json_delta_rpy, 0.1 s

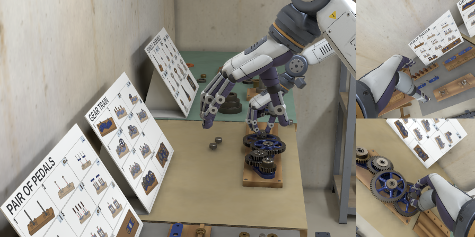R 407 -510 84, 0 0 -100, 97 26 0, 16, tips 15 31 124, 24 61 126, 6 62 125, -10 40 60, -21 40 55. L 440 338 417, 0 0 -100, -100 0 0, 96, tips 15 12 123, 21 -106 124, 4 -106 125, -13 -107 122, -28 -104 102. Base. Camera 422 1222 727, 13 -93 -33, -99 -13 -2

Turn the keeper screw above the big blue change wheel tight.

{"right": {"position": {"x": -0.1, "y": 0.7, "z": 0.1}, "rotation": {"roll": -0.1, "pitch": -0.1, "yaw": -4.2}, "grip": 0.01, "thumb": {"thumb_x": -0.1, "thumb_y": 1.2, "thumb_z": -1.0}, "index": {"index_x": -0.7, "index_y": -1.9, "index_z": -1.0}, "middle": {"middle_x": -0.8, "middle_y": -1.8, "middle_z": -1.0}}}
